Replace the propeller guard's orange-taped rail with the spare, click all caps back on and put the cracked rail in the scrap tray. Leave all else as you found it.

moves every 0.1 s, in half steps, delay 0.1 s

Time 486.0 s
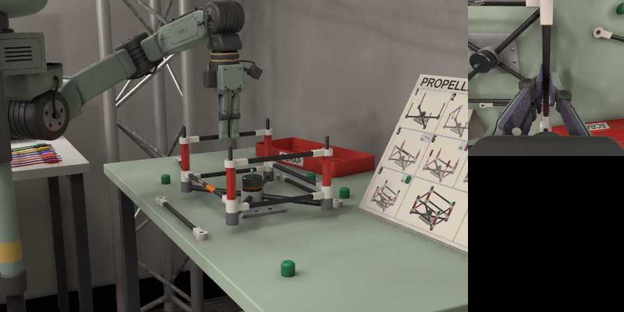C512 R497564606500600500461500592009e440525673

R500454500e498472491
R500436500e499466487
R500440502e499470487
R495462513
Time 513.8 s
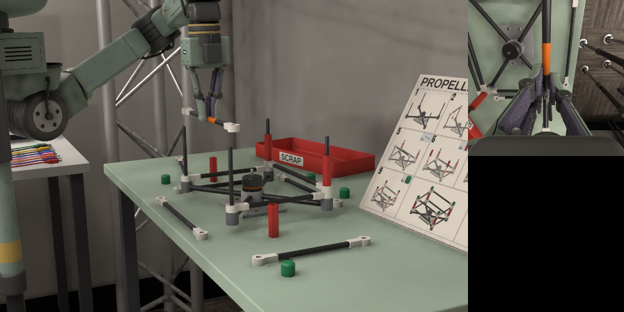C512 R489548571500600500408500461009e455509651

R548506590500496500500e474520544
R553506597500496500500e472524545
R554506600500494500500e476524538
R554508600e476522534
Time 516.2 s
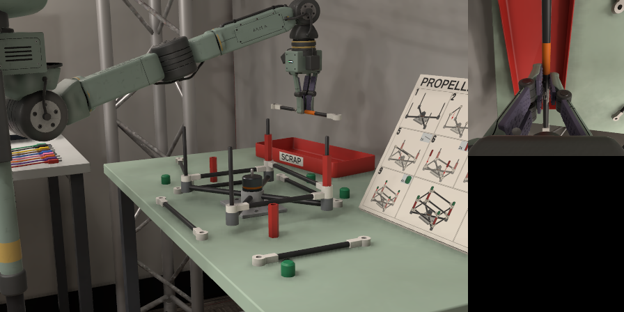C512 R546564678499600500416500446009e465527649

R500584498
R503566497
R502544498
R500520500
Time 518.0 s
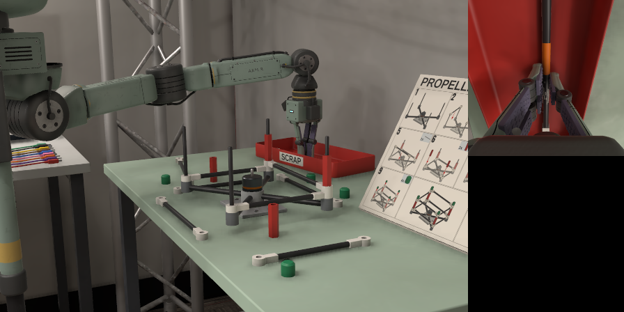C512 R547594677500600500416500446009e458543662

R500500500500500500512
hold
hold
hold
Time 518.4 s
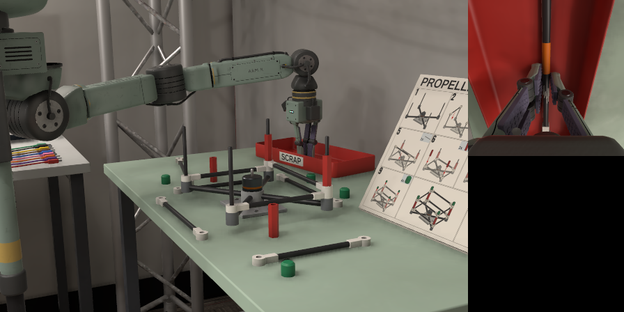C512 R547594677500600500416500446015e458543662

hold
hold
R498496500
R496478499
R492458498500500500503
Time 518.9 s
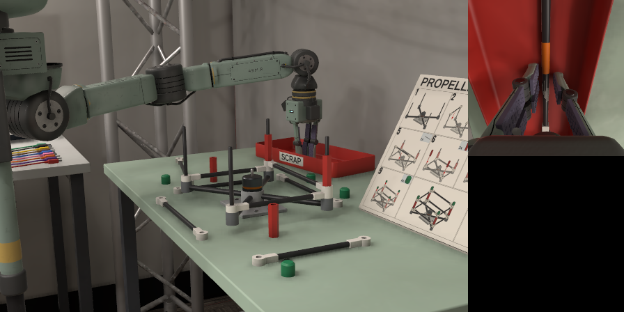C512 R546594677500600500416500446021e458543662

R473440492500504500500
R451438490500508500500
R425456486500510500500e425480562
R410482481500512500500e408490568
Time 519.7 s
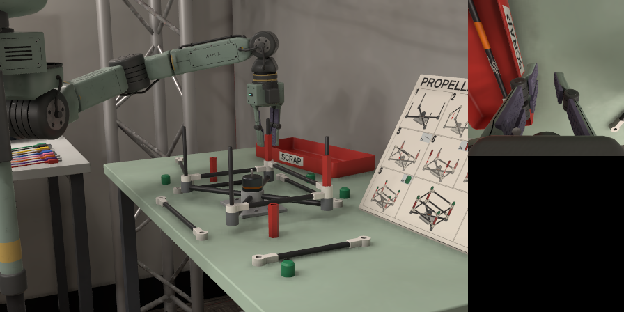C512 R518582671501600501409501458024e433537680

R389510474498516502500e405510533
R389512474497516503500
R387510474497518503500e400496519
R389508474498518502500e397478511
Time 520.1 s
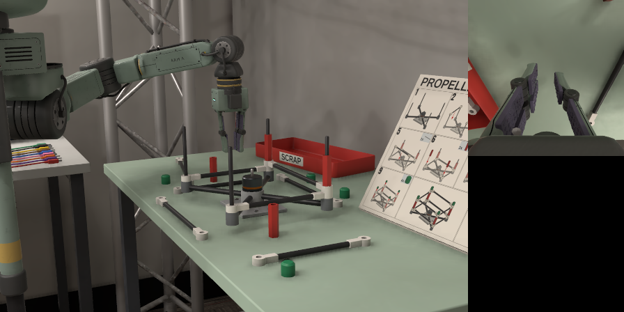C512 R496584665501600501405501469024e412540688

R391510475500516502500e398486507
R399510476500514502500e409504503
R418508482497512503500e431508499
R439506487497508503500
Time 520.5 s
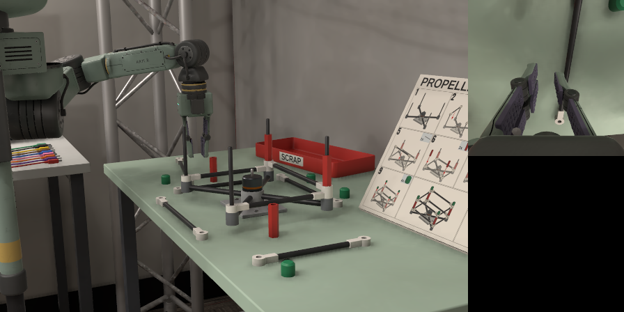C512 R474586661501600501402501479024e391538689

R463512492498506502500
R483516494
R495512497
R498506500
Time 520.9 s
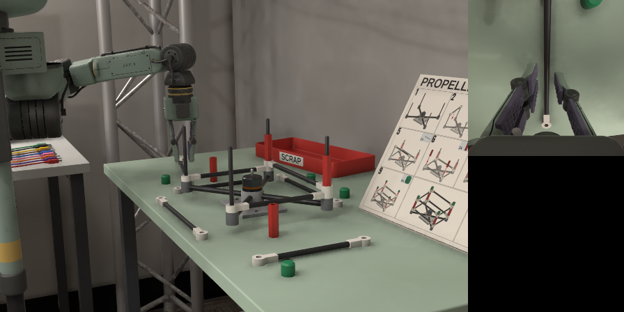C512 R467588659501600500401501483024e383540689

hold
hold
R500516502
R500530502
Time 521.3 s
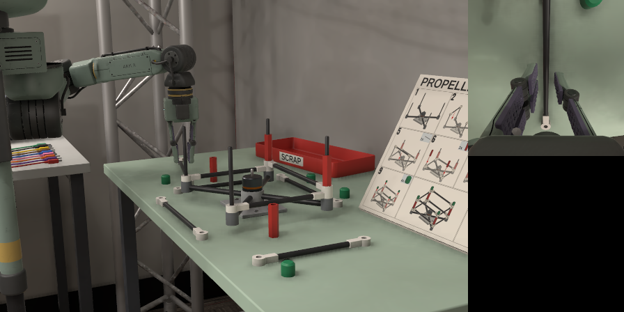C512 R467589659500600500401500483024e383540689

R500536502
R500530502502500500476
R500516500
R500508500500500500500
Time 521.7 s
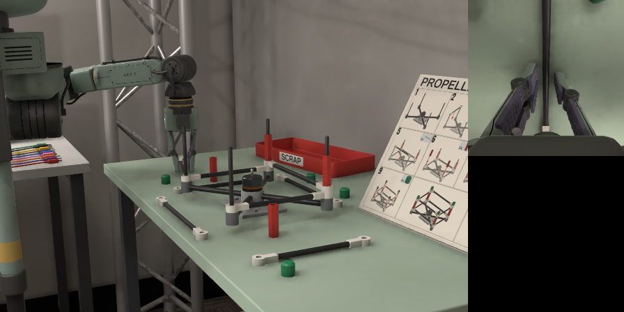C512 R467595659500600500401500483022e382544690

hold
hold
hold
hold
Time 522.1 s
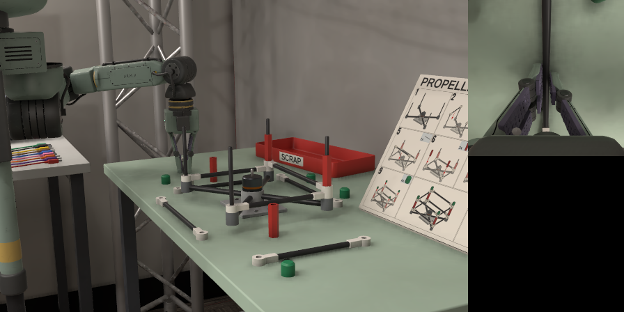C512 R467596659500600500402500483009e382544690

hold
R500480500e500482498
R500454500
R500424500
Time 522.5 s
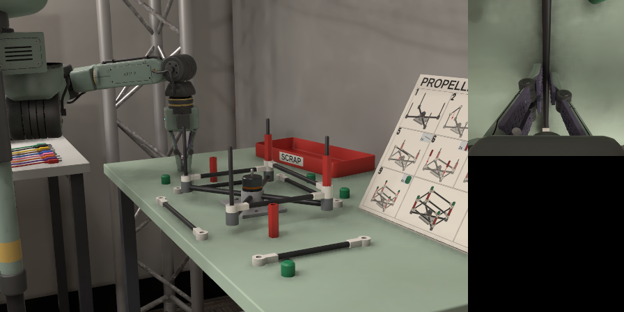C512 R467593659500600500402500483009e382543689

R500404498e504444493
R503396488e504408482
R505394475500498502500e510406480
R511406449500496500500e527424481
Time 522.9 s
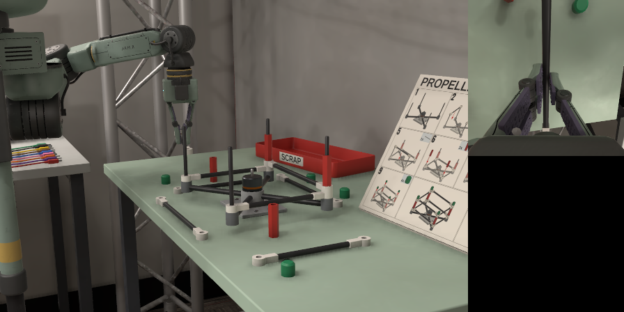C512 R467574658500600500402500483009e383531688

R516426426500494500500e542442484
R520452406500494500500e560460488
R522470398498494502500e568470488
R523478394498492500500e571466483
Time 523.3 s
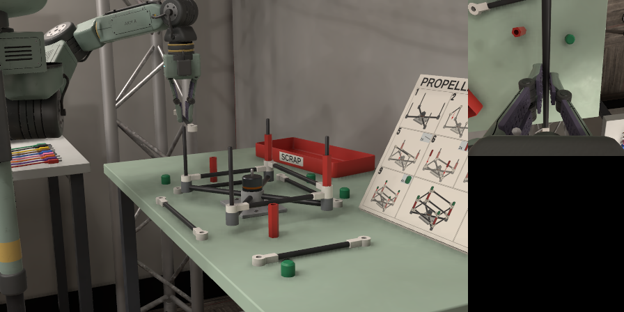C512 R471560642500600501402500479009e391518684

R521480390498492500500e578470480
R522482388498492500500e594488481
R523484390498492500500e601496479
R523482390498492500500e607498470
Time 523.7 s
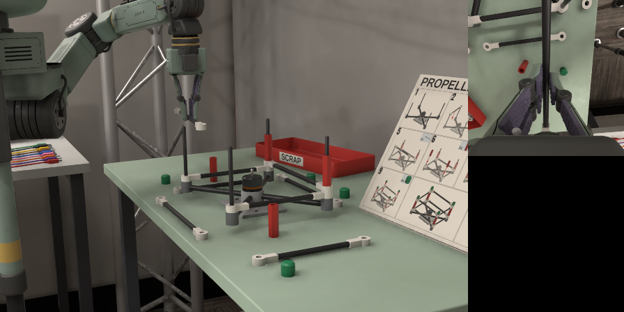C512 R475556619500600500404500473009e407512680

R521482394500494500500e601492460
R521482394498494500500e600496454
R523482390498492500500e600492444
R523480390498492500500e600496435
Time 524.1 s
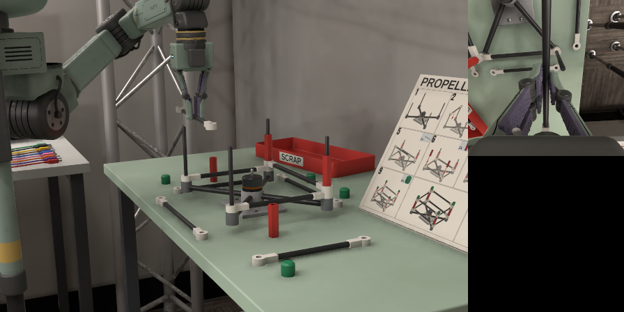C512 R480552597500600500405500468009e429510672

R521480392500492500500e595498430
R519484402498494500500e580498431
R518488414498494498500e571506435
R515496432e554508446
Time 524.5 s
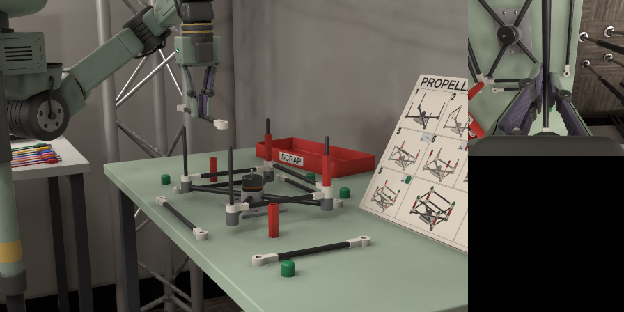C512 R484548576499600500407500463009e448509658

R511508449500496500500
R506520471
R503526486
R500518498
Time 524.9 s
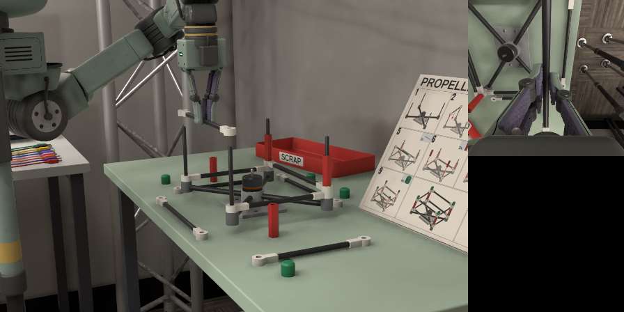C512 R486550566500600501408500461009e457510649

R500506500
hold
hold
R502510502
R500522502
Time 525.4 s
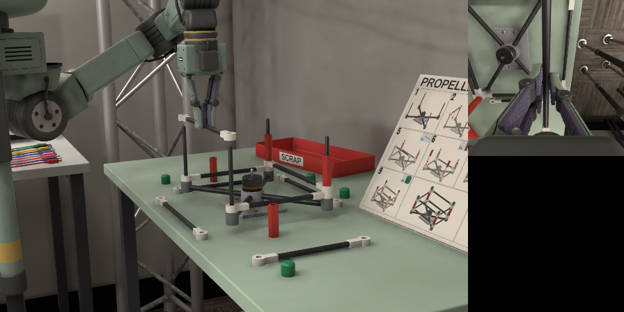C512 R486552566500600500408500461009e458511649

R500526502
R500522500
R500512500
hold
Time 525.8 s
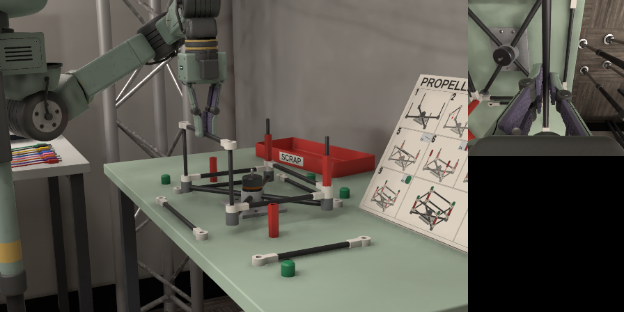C512 R486556566500600500408500461009e458514650

hold
hold
R500516500
R500536500e501510506
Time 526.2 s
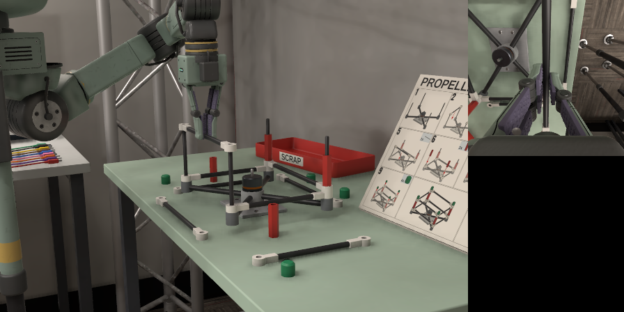C512 R486557566500600500408500461009e458514650

R500554500e502516509
R500560500
R500566500
R500564500498500500500
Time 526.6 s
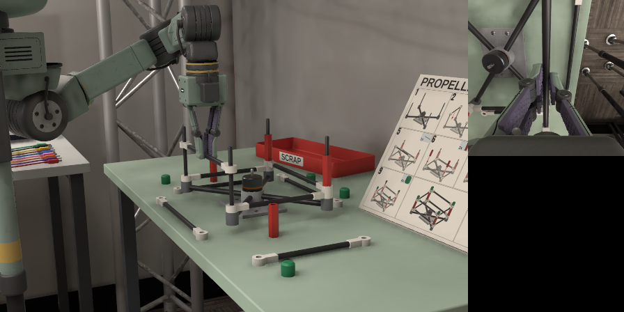C512 R486568566500600501408500461009e459517652

R500558500
R500550500e503518505
R500538500
R500524500
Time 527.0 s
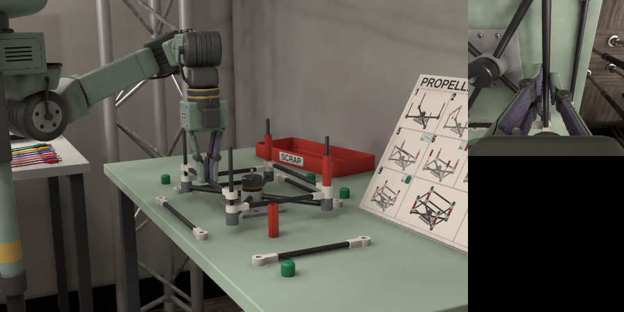C512 R486580566500600500408500461009e461523653

R500512500
hold
hold
R500500500500500500512
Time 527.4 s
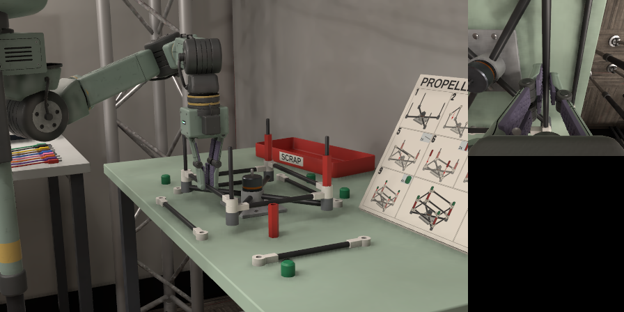C512 R486582566500600500408500461009e461524653

hold
hold
hold
R500496500
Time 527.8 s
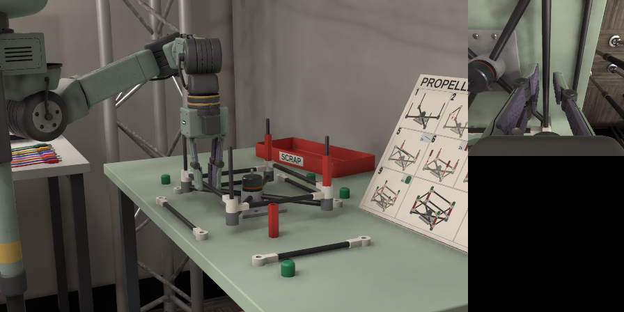C512 R486582566500600500408500461021e461524653

R500478500
R499454504500502500509
R501426516500512500500
R500414537500524500500e473476519
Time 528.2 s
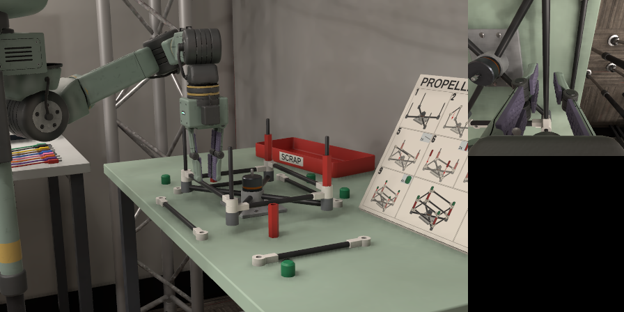C512 R486576567500600500407500462024e460523653

R502426568500544500500e462496543
R501456592500562500500e456526560
R502484613500574500500e437528573
R503502619502578500500e419510573
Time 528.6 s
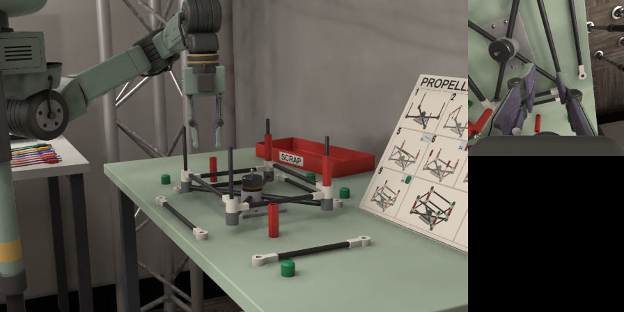C512 R486563582500600499400500496030e453522661

R503508621502580500500e408498566
R503510621502582500500e410504558
R503510619502580500500e411504551
R501510619502580500500e411498542
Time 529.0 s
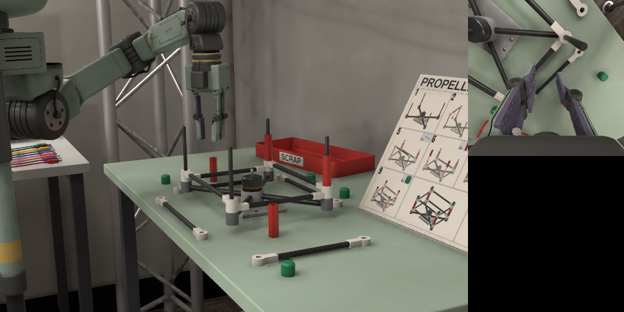C512 R487564606500600499414500550030e436524675

R501508611502576500500e421502534
R502512597502566500500e435504525
R502530578502554500500e447506519
R502548560500540498500e462520516
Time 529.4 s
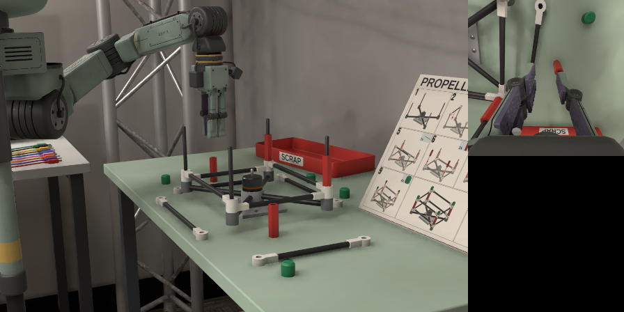C512 R487567628500600500448500586030e420525682

R499550533500522498500
R501538513500508500500
R500522502502502500500
R500508498
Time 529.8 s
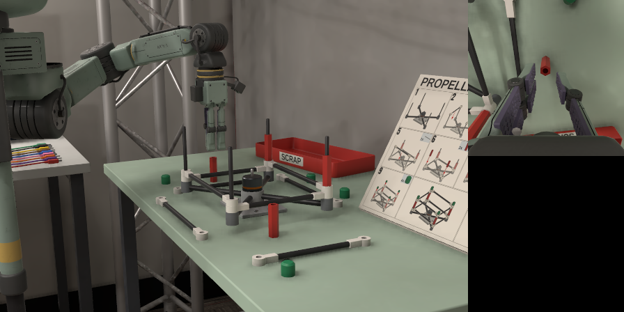C512 R487576634500600499461501592030e414530685

hold
hold
R500520500
R500540500500502500500
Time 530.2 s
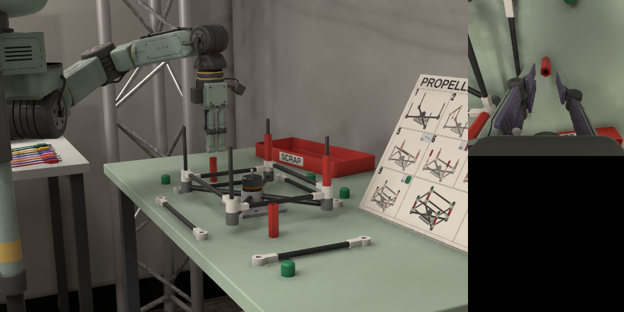C512 R487577634500600500461500592030e414531685

R500558500e499526506
R500562498500502500500e496528507
R498554500500502500500e497524505
R498542500500502500470
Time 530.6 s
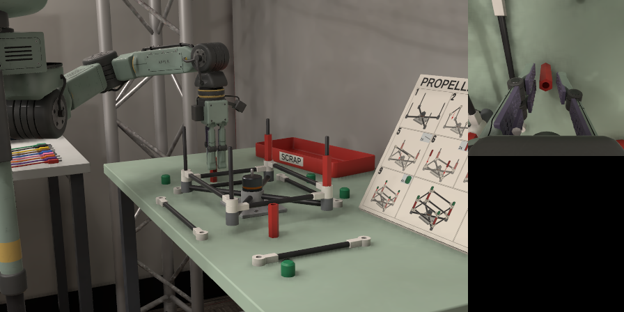C512 R487588634500600500462500593030e414536686

R500524500
hold
R500502500
hold
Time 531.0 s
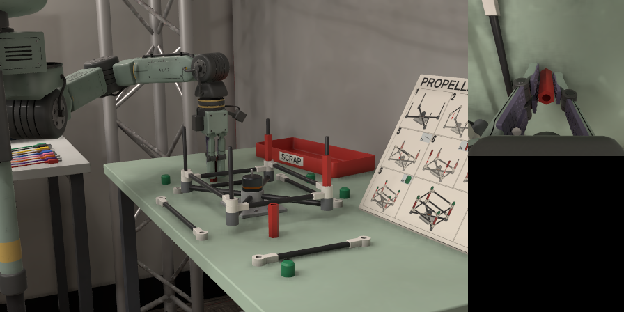C512 R487593634500600500463500593016e415538687

hold
hold
hold
R500480500
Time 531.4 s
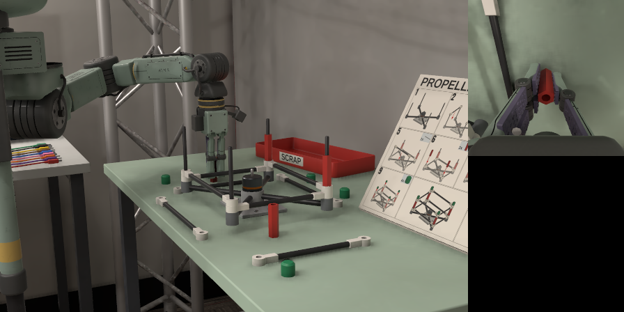C512 R487593634500600500463500593016e414539687

R500454498
R499424494e502460492
R495406487e504450489
R488400469e507444485
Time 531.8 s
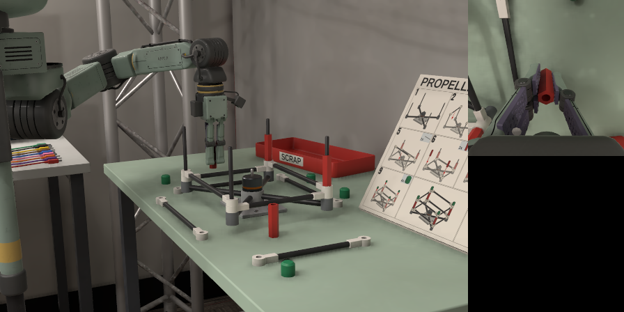C512 R487581633500600500463500593016e414534686

R480404451e514446483
R471416433500498500500e519444478
R468432420e522448476
R464442410e527448471
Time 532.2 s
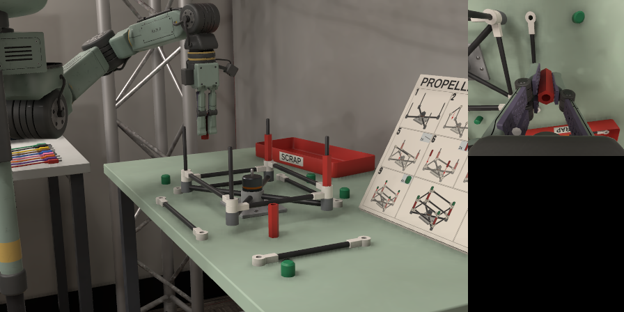C512 R482563622501600500462500593016e417523683

R464446409e529450467
R465450413498498502500e530450465
R468456420
R473466435e534480475
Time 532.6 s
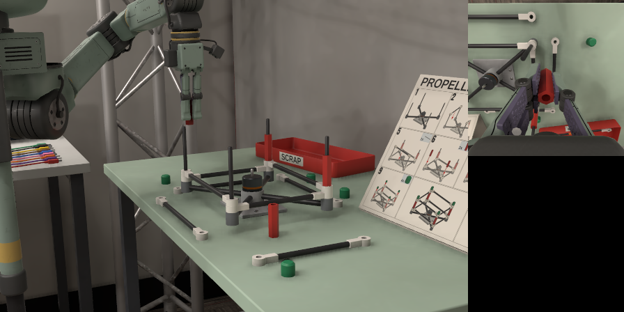C512 R475551604501600501462500592016e422512676

R479476453e541504482
R489494473e530512492
R497508487
R499510496
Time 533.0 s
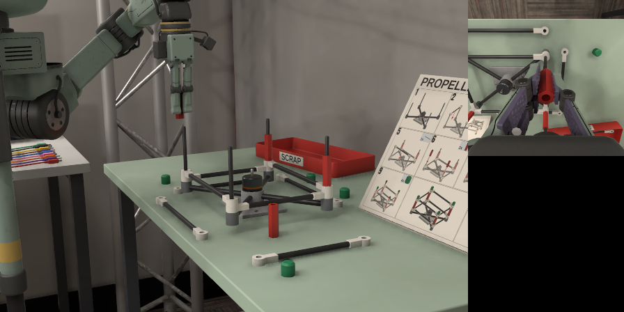C512 R472548595500600500461500592016e429510672

hold
R500500500
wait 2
R507504504
R513510505500498500500
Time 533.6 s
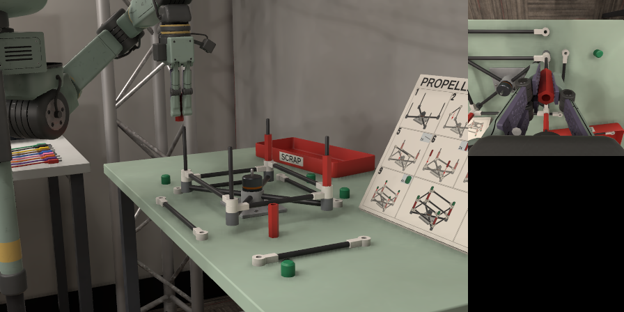C512 R472549595500600500461500592016e430511672

R511514504
R505518503
R502518500
R500516500
